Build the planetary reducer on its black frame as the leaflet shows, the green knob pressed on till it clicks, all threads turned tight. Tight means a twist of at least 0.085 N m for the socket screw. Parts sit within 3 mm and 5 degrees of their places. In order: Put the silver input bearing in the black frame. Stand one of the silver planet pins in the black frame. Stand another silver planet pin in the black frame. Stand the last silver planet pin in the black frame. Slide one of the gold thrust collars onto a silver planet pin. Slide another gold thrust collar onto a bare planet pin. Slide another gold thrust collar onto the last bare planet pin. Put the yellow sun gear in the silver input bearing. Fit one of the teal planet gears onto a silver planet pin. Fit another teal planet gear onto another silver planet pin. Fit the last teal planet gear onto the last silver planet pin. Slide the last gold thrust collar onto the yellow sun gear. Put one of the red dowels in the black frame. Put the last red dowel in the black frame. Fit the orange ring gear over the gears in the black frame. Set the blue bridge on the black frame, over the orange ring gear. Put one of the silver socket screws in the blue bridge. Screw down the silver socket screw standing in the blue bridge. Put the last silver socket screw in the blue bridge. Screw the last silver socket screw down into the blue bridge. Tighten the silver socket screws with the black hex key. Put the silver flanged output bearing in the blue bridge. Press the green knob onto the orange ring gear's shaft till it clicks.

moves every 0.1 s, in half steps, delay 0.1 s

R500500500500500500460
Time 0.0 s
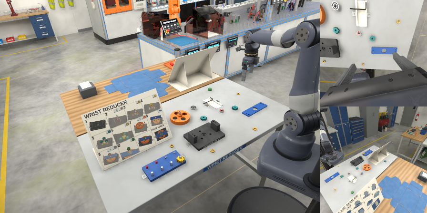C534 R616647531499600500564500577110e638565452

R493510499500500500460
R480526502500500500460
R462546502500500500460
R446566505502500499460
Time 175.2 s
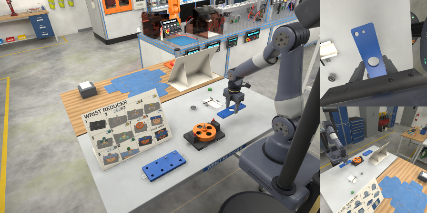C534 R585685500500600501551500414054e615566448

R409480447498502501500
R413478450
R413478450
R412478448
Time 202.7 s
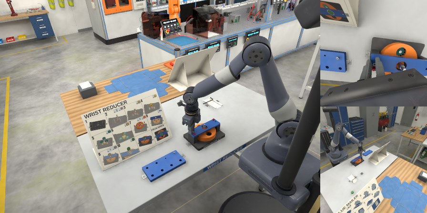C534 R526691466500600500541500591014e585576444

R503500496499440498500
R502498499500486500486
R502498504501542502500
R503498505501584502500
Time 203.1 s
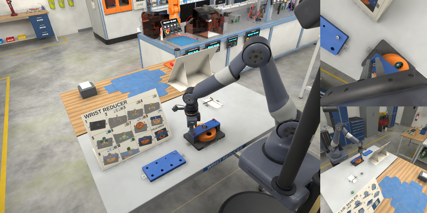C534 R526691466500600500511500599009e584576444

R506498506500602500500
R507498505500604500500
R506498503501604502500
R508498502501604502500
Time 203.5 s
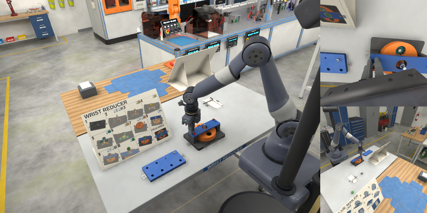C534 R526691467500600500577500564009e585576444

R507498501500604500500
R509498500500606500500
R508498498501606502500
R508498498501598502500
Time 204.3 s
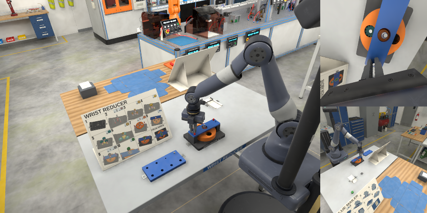C534 R528691467500600500594500467014e586575444

R496500500499396498500
R496500500499394498500
R497498499498398501500
R496498497498396501500
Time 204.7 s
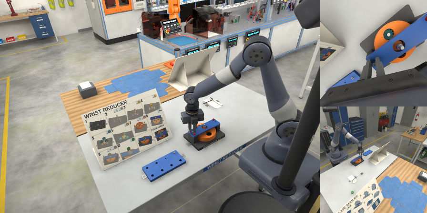C534 R527691467500600500590500543014e585575444

R496498497500394500500
R497500495499396498500
R499500494499396498500
R502498495500404500500
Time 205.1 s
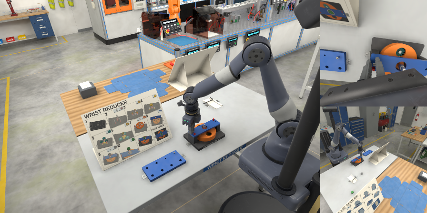C534 R526691466500600500540500591014e584576444

R503498496500440500500
R502498499500488500486
R502500504500542500500
R504500507501584502500
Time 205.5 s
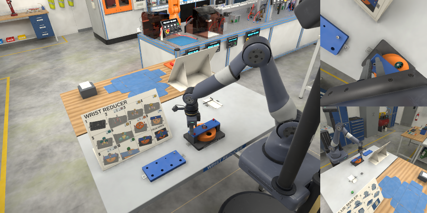C534 R526691466500600500512500599010e584576444

R506500506501602502500
R507500505500604500500
R508498502500606500500
R508498502501606502500
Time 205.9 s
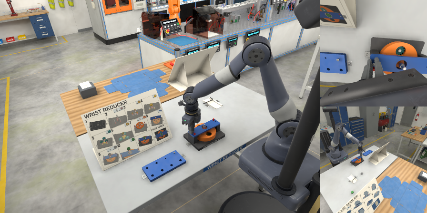C534 R526691467500600500577500564009e585576444

R509498500501604502500
R509498500500606500500
R508498498500604500500
R508498498500598500500
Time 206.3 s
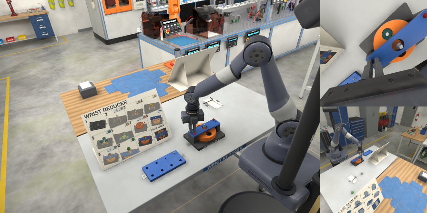C534 R528691467500600500598500479009e586575444

R505498497500558500500
R504498498500520500500
hold
hold
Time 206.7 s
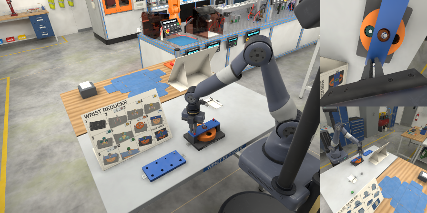C534 R528691467500600500589500454009e586575444

R499498498500454500510
R496498500498410501505
R496498500498394501500
R496500500500396500500
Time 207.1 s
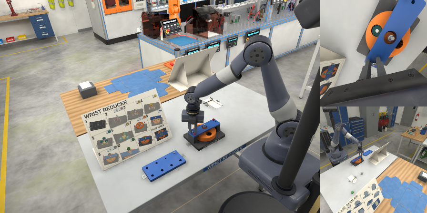C534 R528691467500600500600500495014e586575444

R495500498500394500500
R496498497500396500500
R498498496500398500500
R498498496499396498500
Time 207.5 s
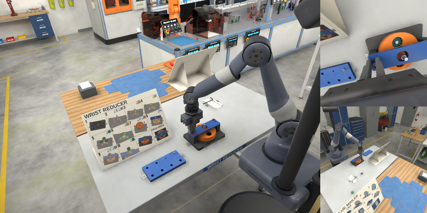C534 R526691467500600500574500568014e585575444

R500500496499394498500
R502500495500400500500
R503498496500440500500
R502498499500486500486
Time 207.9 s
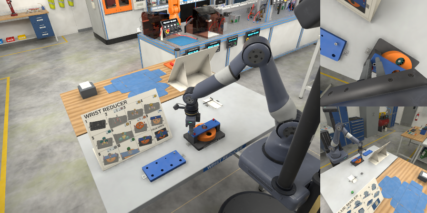C534 R526691466500600500509500600014e585576444

R502500504500542500500
R503500505500584500500
R506498506501602502500
R507498505501604502500
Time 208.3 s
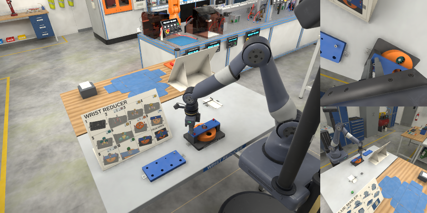C534 R526691466500600500546500589009e585576444

R506498503500604500500
R508498502500604500500
R507498501501604502500
R509498500501606502500
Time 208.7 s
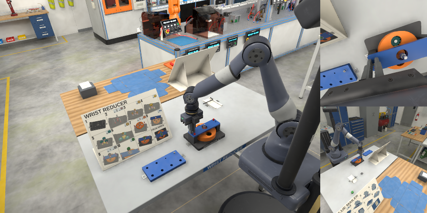C534 R527691467500600500596500529009e585575444

R508498498500604500500
R508498498500598500500
R505498497501560502500
R502498499501512502510
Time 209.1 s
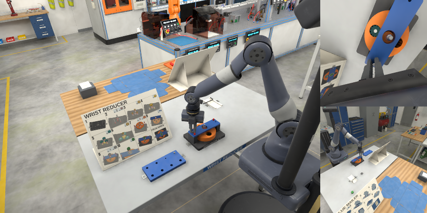C534 R528691467500600500591500458009e586575444

R500498500500458500505
R498498501499416498500
R496500500497398499500
R496500500498396501500
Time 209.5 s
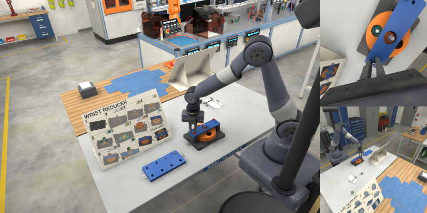C534 R527691467500600500600500505014e585575444

R496498500500396500500
R496498497500396500500
R497500495500394500500
R499500494500396500500
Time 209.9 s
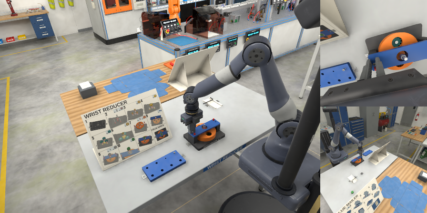C534 R526691467500600500573500568014e585576444

R500498496499394498500
R500498496499402498500
R501498497500438500500
R502498499500486500486
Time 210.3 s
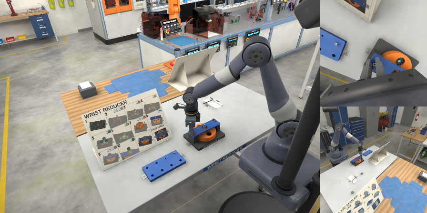C534 R526691465500600500506500600014e584576444

R504498503500542500500
R505500504501584502500
R506500506501602502500
R507500505500606500500
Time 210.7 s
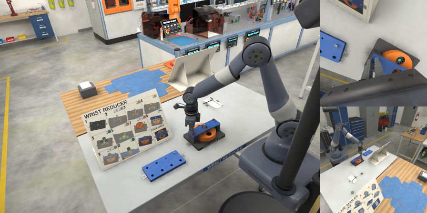C534 R526691466500600500545500589009e585576444

R508500502500606500500
R508500502500604500500
R509500500501604502500
R509500500501606502500
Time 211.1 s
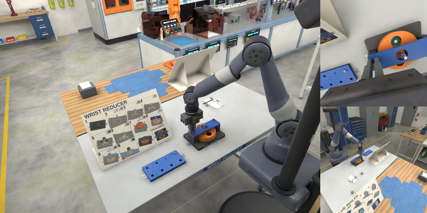C534 R527691467500600500598500519009e585575444

R508500498500604500500
R508500498500596500500
R505500497500560500500
R502500499500512500510
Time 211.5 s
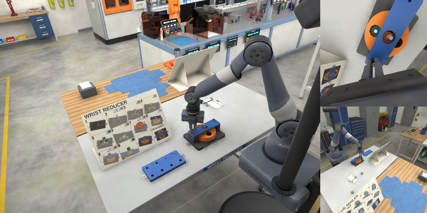C534 R528691467500600500591500458009e586575444

R499500498500458500505
R497500499498416501500
R496498502498400501500
R496498502500396500500
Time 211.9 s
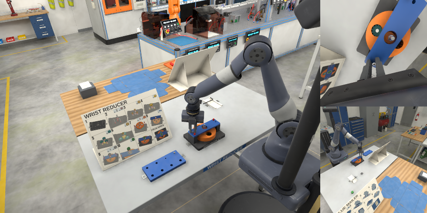C534 R528691467500600500600500496014e585575445

R495498498500396500500
R495498496500396500500
R498498496499396498500
R498498496499396498500
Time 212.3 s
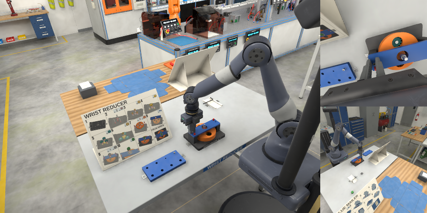C534 R526691467500600500566500575014e585576444

R500500496500396500500
R502500495500402500500
R501498497500440500500
R502498499500478500500
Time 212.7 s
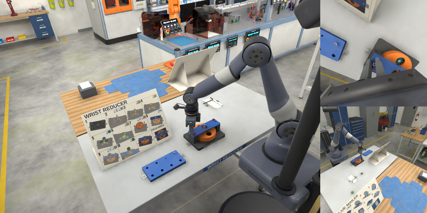C534 R526691466500600500509500600014e584576444

hold
hold
R502498504500544500486
R503498505500588500500
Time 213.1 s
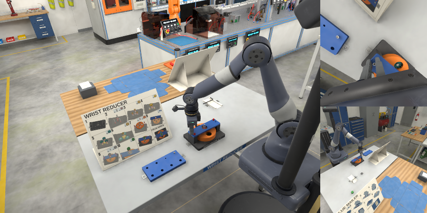C534 R526691466500600500518500598011e584576444

R506500506501604502500
R505500504501604502500
R506500503501604502500
R508500502501604502500
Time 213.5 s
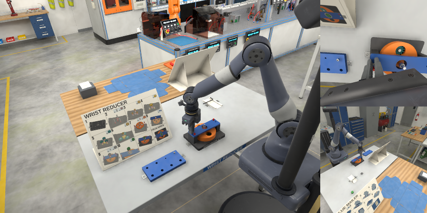C534 R527691467500600500583500556008e585575444

R508500502500606500500
R509500500500606500500
R508500498501602502500
R508500498501598502500
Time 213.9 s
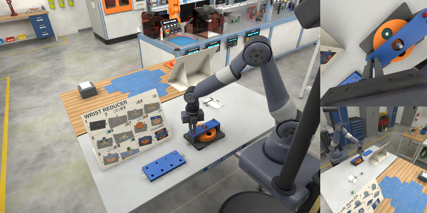C534 R528691467500600500599500490008e586575444

R505500497500560500500
R502500499500514500510
R500500500500458500505
R498500501498416501500
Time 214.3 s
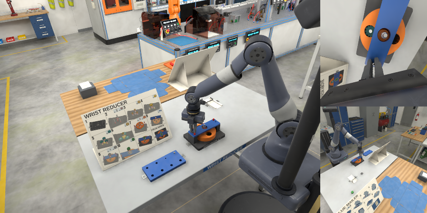C534 R528691467500600500595500468018e586575444

R496498500497398499500
R496498500499396498500
R495498498500394500500
R496498497500396500500
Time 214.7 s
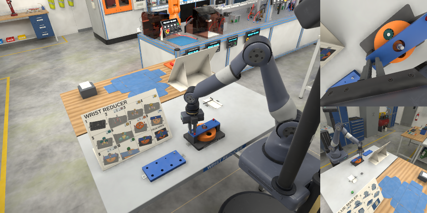C534 R527691467500600500594500535013e585575444

R498498496500396500500
R498500496500396500500
R500500496500396500500
R500498496499404498500
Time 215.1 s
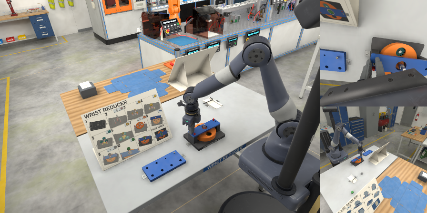C534 R526691466500600500541500591013e585576444

R503498496499440498500
R502500499500486500487
R504498503501542502500
R503498505501584502500
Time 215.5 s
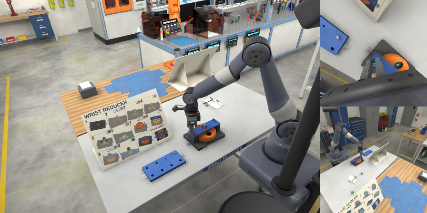C534 R526691466500600500511500599009e584576444

R506498506500602500500
R507498505500606500500
R506498503501604502500
R508498502501606502500
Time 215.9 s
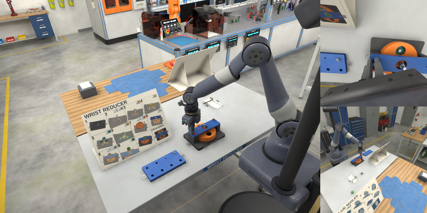C534 R526691467500600500577500564009e585576444

R507498501501604502500
R509498500500604500500
R508498498500604500500
R508498498501598502500
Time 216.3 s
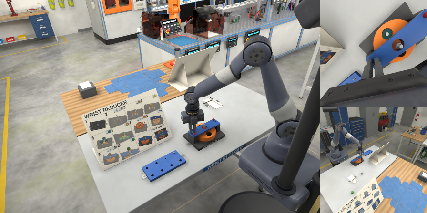C534 R528691467500600500599500490009e585575444

R505498497501560502500
R502498499500512500510
R500498500498458501505
R497498499498416501500
